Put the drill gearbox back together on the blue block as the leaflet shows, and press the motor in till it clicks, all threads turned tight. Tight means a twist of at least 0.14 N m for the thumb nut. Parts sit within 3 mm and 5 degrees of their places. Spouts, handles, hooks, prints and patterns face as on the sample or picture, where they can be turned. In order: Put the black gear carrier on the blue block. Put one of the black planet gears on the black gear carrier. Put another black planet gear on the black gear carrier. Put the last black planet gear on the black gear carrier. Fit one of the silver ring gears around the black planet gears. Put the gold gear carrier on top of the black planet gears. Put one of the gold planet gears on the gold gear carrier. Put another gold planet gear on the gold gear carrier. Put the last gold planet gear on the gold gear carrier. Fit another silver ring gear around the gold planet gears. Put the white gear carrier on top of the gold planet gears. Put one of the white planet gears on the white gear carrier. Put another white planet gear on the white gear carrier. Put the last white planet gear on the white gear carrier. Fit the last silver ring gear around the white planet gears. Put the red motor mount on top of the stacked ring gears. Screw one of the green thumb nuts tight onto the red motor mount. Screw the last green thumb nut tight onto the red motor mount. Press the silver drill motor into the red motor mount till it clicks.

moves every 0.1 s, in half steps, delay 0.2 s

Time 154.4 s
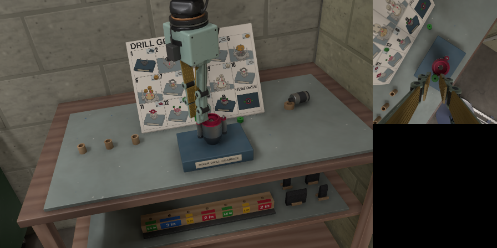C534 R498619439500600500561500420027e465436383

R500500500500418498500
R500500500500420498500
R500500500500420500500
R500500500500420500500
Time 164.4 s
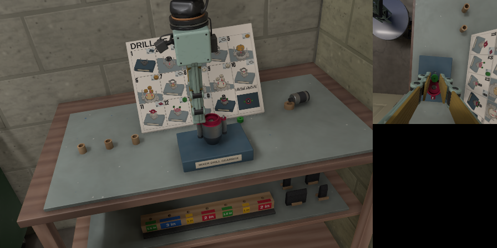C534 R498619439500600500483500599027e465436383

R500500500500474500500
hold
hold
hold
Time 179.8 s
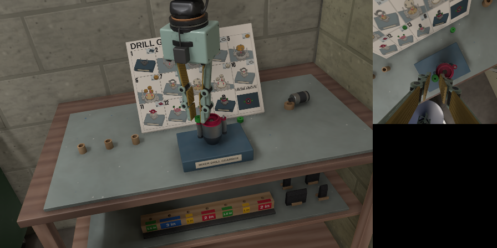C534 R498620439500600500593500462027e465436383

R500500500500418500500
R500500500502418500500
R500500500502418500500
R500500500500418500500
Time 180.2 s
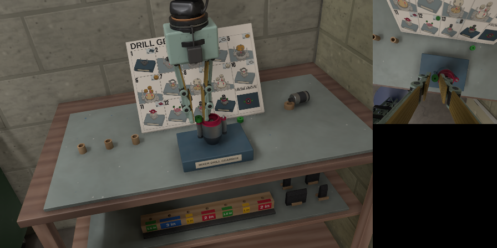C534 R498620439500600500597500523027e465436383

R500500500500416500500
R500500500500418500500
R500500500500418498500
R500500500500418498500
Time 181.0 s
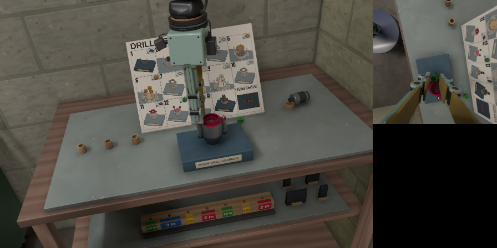C534 R498620439500600500517500599027e465436383

hold
hold
hold
R500500500500520500500
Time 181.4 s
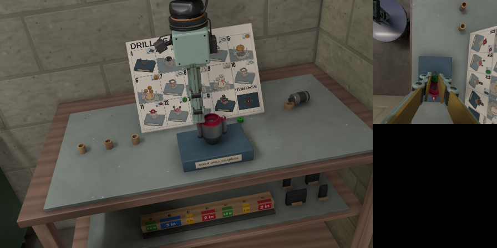C534 R498620439500600500495500600020e465436383

R500500500500552500500
R500500500500574500500
R500500500500580500500
R500500500500582500500
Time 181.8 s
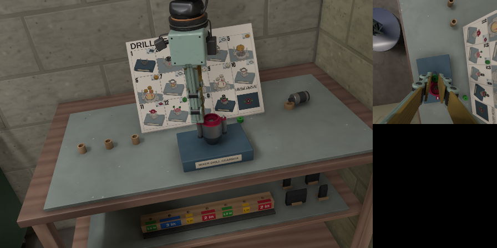C534 R498620439500600500520500598020e465436383

R500500500500582500500
R500500500500582500500
R500500500500580500500
R500500500500582500500
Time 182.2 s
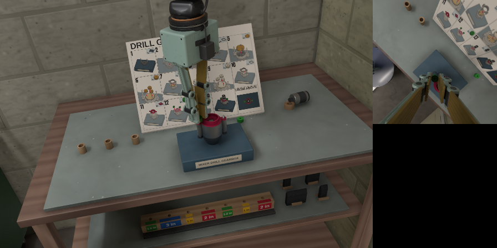C534 R498620439500600500573500568020e465436383

R500500500500582500500
R500500498500582500500
R500500498500582500500
R500500500500582500500
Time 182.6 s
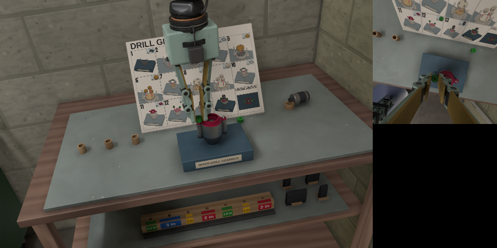C534 R498620439500600500598500521020e465436383

R500500500500580500500
R500500500500582500500
R498500500500582500500
R498500500500582500500
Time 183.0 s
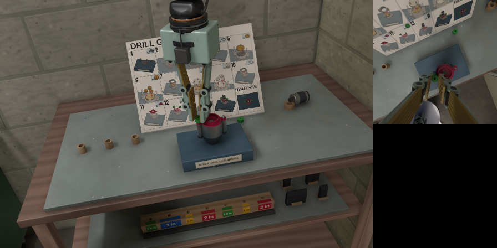C534 R498620439500600500589500454020e465436383

R498500500500582502500
R500500500500582502500
R498500500500580500500
R498500500500580500500
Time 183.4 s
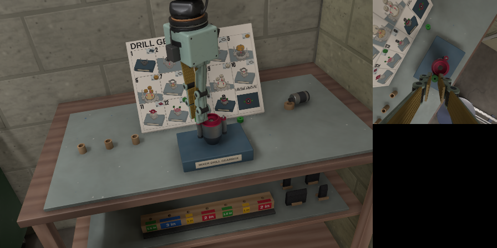C534 R498620439500600500546500411020e465436383

R498500500500582500500
R498500500502582502500
R498500500502582502500
R498500500500582502500
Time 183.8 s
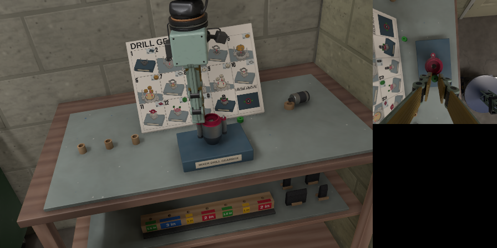C534 R498620439500600500487500401020e465436383

R498500500500584500500
R498500502500584500500
R500500502500584500500
R500500500500580502500
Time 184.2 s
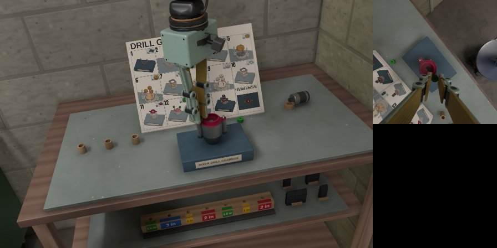C534 R498620439500600500432500426021e465436383

R500500498500554500500
hold
hold
R500500500
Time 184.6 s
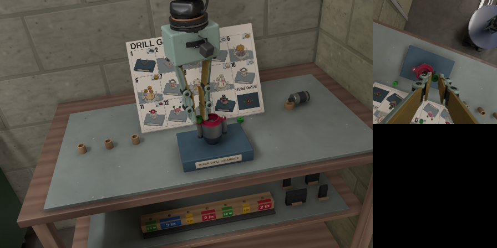C534 R498620439500600500406500465020e465436383

R500500500500504500500
R500500500500530500500
R500500500500560500500
R500500500500552500500
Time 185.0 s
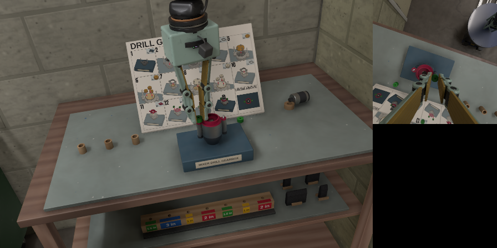C534 R498620439500600500405500469020e465436383

R500500500500526500500
hold
hold
R500500500500502500510
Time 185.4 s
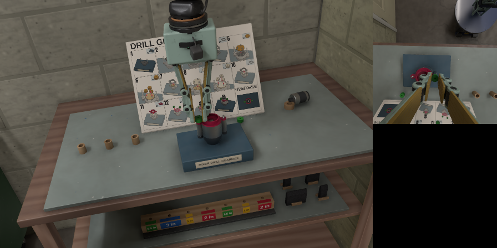C534 R498620439500600500400500496020e465436383

R500500500500502500507
hold
hold
R500496500
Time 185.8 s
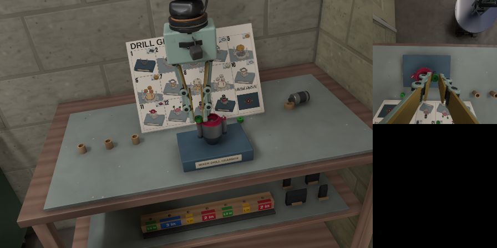C534 R498620439500600500400500496023e465436383

R502480502
R507468507500494500500
R522466525500476500500
R537476540500456502506
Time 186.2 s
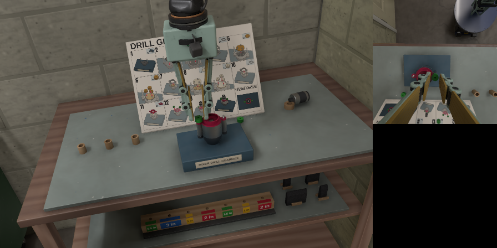C534 R498617439500600500400500497027e465435382

R540488545500436502500
R537498542500424500500
R533504539500420498500
R535504537502418498500
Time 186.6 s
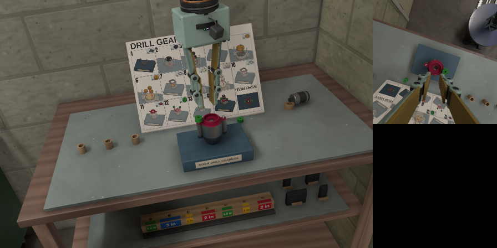C534 R504612446499600500406499467027e467436382

R534506535502420498500
R534508537502420498500
R534508537502420498500
R535510537502418498500
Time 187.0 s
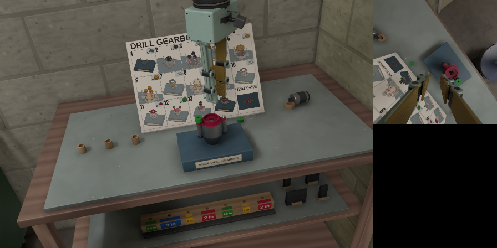C534 R513613455499600499447499415033e470442387

R534510535502418498500
R532514537502420498500
R530520534502420498500
R528524532502420498500
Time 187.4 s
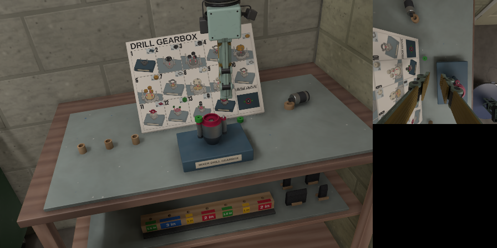C534 R519615462499600499499499400033e474448391

R529530530502418498500
R525532527502418498500
R522538525502420498500
R518542522502420498500
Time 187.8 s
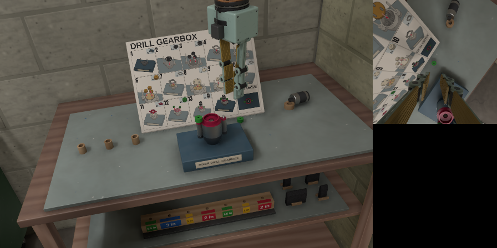C534 R526621470499600499562500422033e479457396

R515548517502420498500
R511554514502424498500
R508564510502444498500
R505566505502464498500
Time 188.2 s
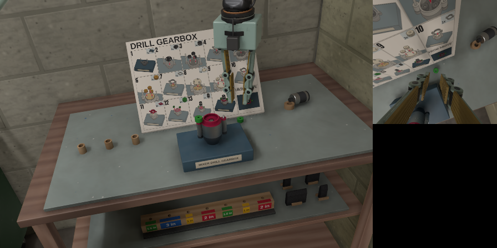C534 R530631474499600499596500471033e482466400

R504548503502484498500
R502528500502496498500
R500510500
hold
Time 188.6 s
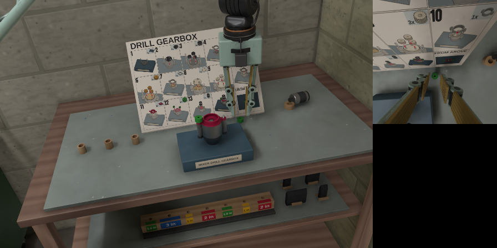C534 R531642475499600499600500494033e485475405

hold
R500500500
R500504500
R500514500
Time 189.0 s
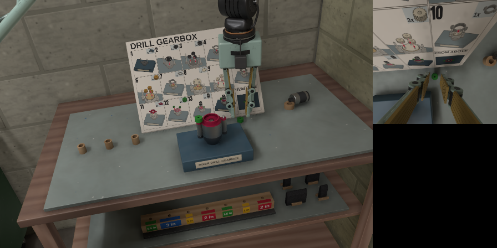C534 R531643475500600500600500494033e485475405

R500520500
R498522500
R498516500
hold
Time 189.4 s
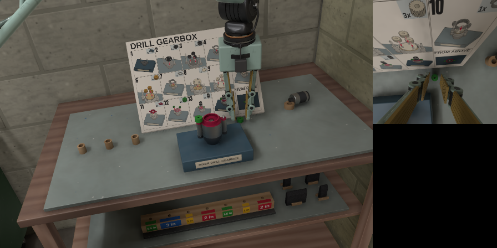C534 R531646475500600500600500494033e486477406

R502502502
R500500500500500500482
R500502500
R500500500
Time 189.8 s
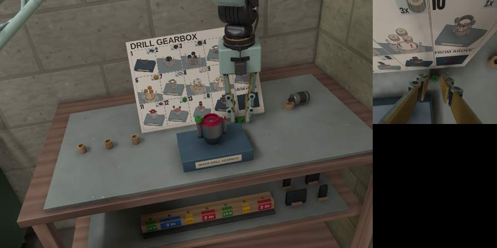C534 R531648475500600500600500494033e486478406

hold
hold
hold
R500500500500500500492
hold
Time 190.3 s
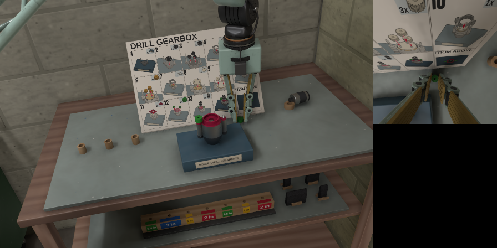C534 R531648475500600500600500494020e486479406

hold
R500482500
R500464500500496500500
R497442495500476500500
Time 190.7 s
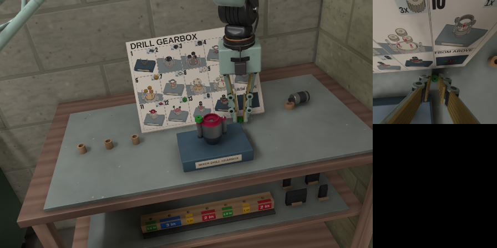C534 R531648475500600500600500494020e486479406

R496438491500456502500
R493438484498438502500
R493448482498426502500
R492456480498422500500
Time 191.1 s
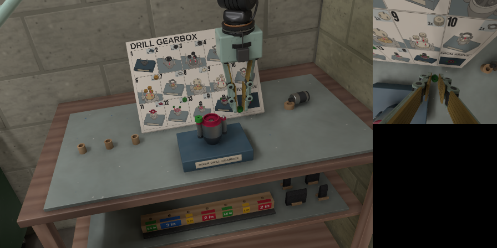C534 R530636474500600501599500517020e484471403

R489460473498422500500
R485462471498422500500
R484464466498424502500
R485468464498422502500
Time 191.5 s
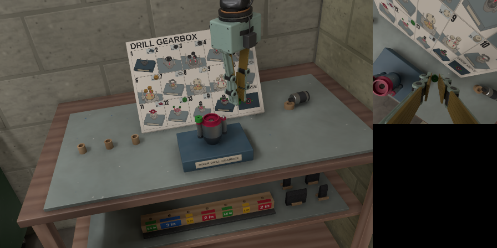C534 R528626469501600501573499569020e481461398

R483472462498422502500
R481474460498422502500
R481476460498422502500
R481478460498422502500
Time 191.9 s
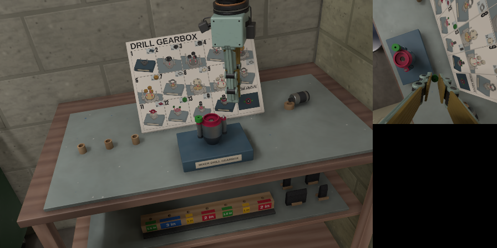C534 R524620461501600501522499597020e478452392

R480482457498422502500
R479482453498422502500
R479484453498426500500
R477492451498444502500
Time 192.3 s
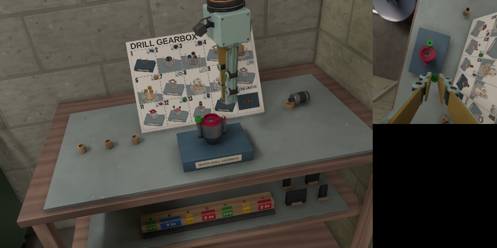C534 R520615452500600501464499593020e476444386

R478502455498464502500
R487512471498482502500
R494518489
R498514498
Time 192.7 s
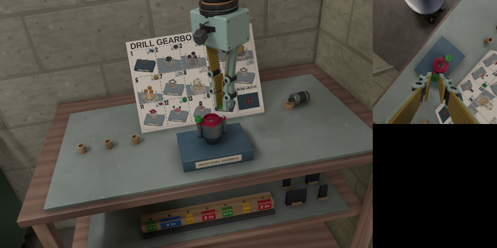C534 R516614442500600501433499574020e473438380

hold
hold
hold
hold
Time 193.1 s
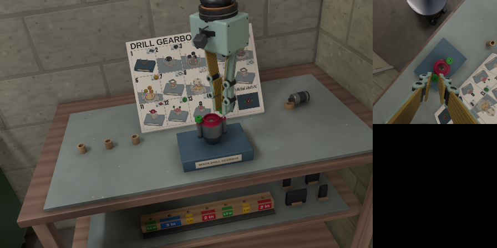C534 R515616441500600500432500574020e474439381

R500504500
R500506500
R500508500
R500508500
R500510500
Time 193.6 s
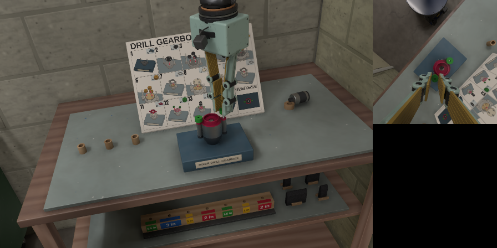C534 R515617441500600500432500574020e474439381

R500510500
R500506500
hold
hold
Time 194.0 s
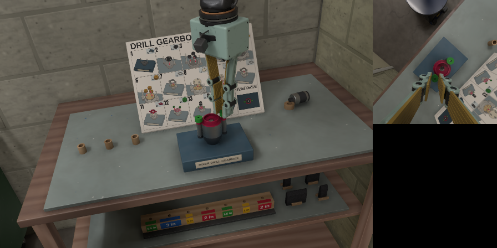C534 R515619441500600500432500574020e475441382

R500502500500534500490
R500502500500570500500
R500502500500584500500
R500502500500582500500
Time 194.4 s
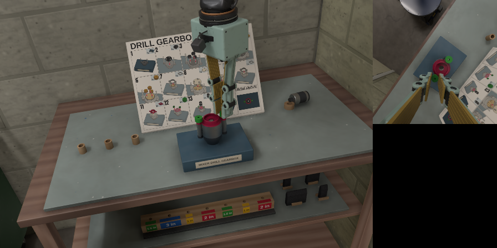C534 R515619441500600500446500584020e475441383

R500502500500582500500
R500502500500584500500
R500502500500584500500
R500502500500584500500
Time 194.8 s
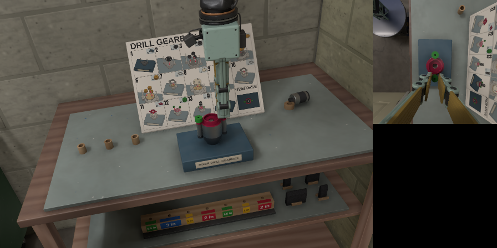C534 R515619441500600500505500600020e475441382

R500502500500582500500
R500502500500582500500
R500502500500582500500
R500502500500584500500
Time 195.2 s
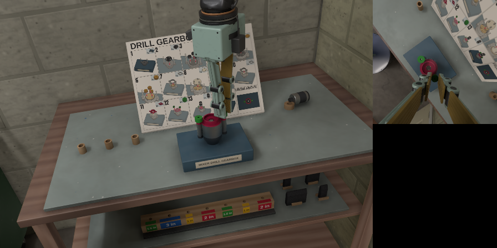C534 R515619441500600500556500583020e475441383

R500502500500584500500
R500502500502582500500
R500502500502582498500
R500502500500584500500
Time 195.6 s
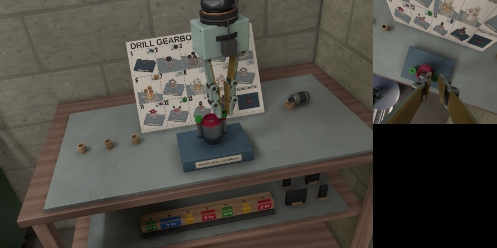C534 R515619441500600500596501527020e475441383

R500502500498582500500
R500502500500582500500
R500502500500582500500
R500502500500584500500
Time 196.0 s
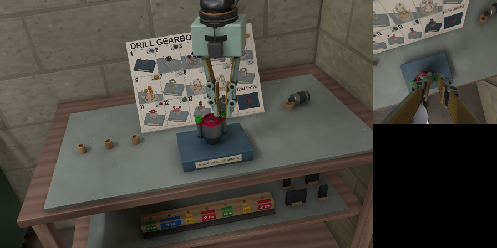C534 R515619441500600500594500466020e475441383

R500502500500584500500
R500502500500582500500
R500502500500582502500
R500500500500582502500
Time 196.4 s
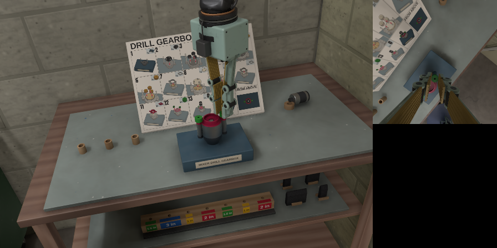C534 R515619441500600500556500417020e475441382

R500500500502582500500
R498500500500582498500
R500502500500582500500
R500502500502582502500
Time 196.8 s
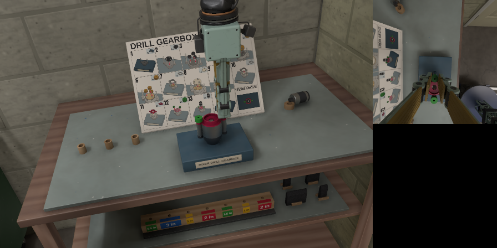C534 R515619441500600500498500400019e475441382

R500500500502582502500
R500500502500582500500
R500500502498582500500
R500500502500584500500
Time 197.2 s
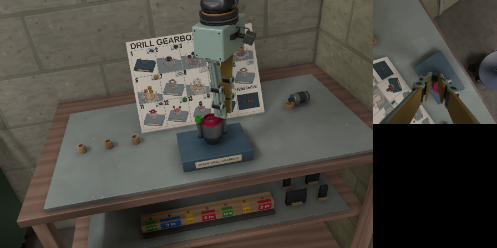C534 R515619441500600501440500420019e475440382

R500500500502584502500
R500500500502582502500
R500500500500582500500
R500500502498580500500
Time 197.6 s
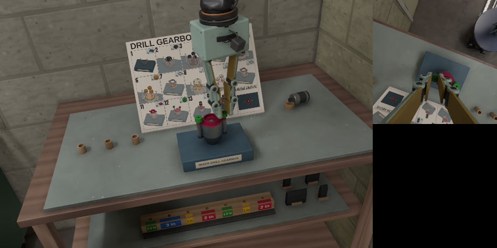C534 R515619441500600500407500463019e475441382

R500500502500582500500
R500500502502566500510
R500500500502532500507
hold
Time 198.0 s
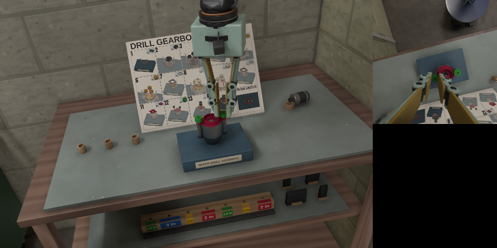C534 R515619441500600500404500529019e475441383

hold
hold
hold
hold
hold
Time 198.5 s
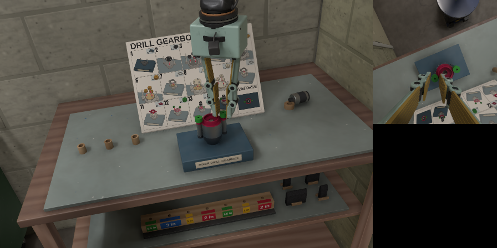C534 R515619441500600501407500537026e475441382

R500500500500466500500
R500500500500432500500
R500500500500420500500
R500500500500420500500
R500500500500420500500
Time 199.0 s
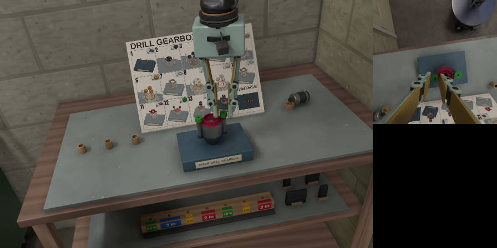C534 R515619441500600501400500505026e475441382

R500502500500420500500
R500500500500420500500
R500500500500420500500
R500500500500418498500
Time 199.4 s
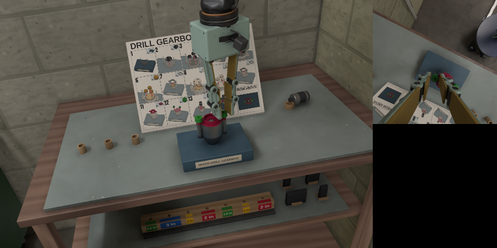C534 R515619441500600500415500448026e475441382

R500500500500418498500
R500500500500420500500
R500500500500420500500
R500500502500420500500
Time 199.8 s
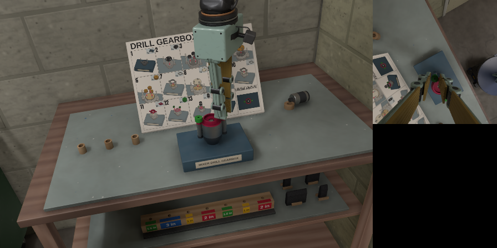C534 R515619441500600500454500411026e475441382

R500500500500420500500
R500500500500420500500
R500500500500420500500
R500500500500420500500
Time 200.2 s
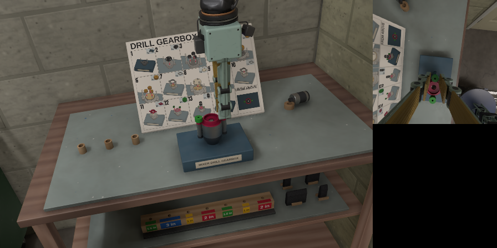C534 R515619441500600500520500402026e475441382

R500500500500420500500
R500500500500420500500
R500500500500420500500
R500500500500420500500
